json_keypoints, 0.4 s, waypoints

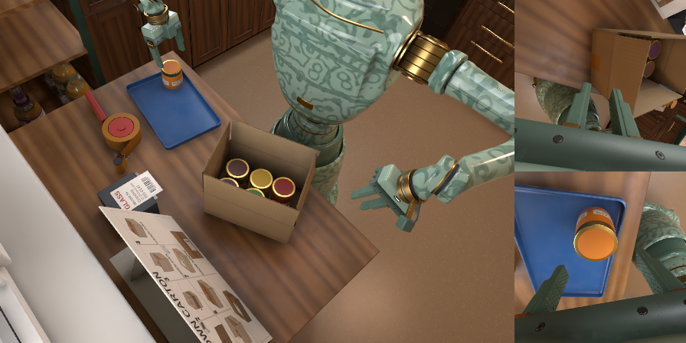R 306 -418 128, -1 25 -97, -100 -2 0, 88. L 445 307 249, 14 -51 -85, 7 -85 52, 25. Base. Camera 966 305 1054, -46 -24 -86, -59 80 9
{"right": {"points": [306.6, -448.4, 243.7, 359.6, -417.1, 127.4, 251.5, -419.1, 127.8]}, "left": {"points": [428.4, 368.3, 351.1, 446.2, 288.1, 260.8, 443.2, 326.8, 237.3]}, "base": [0.0, 0.0, 0.000]}

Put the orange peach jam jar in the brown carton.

{"right": {"points": [307.7, -445.8, 169.1, 360.6, -414.6, 52.7, 252.5, -416.7, 53.3]}, "left": {"points": [429.0, 368.6, 350.8, 446.7, 288.4, 260.4, 443.7, 327.0, 236.9]}, "base": [0.0, -0.1, 0.000]}
